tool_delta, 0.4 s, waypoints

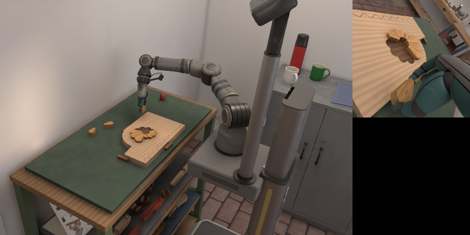R -103 854 1436, 1 100 0, -20 0 -98, 29, tips 12 12 105, 12 69 106, 5 38 54. Base. Camera 948, 4 53 85, 100 -7 0

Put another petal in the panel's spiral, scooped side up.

R511557500500500439485t501507499i501492499m500500500 B500500500
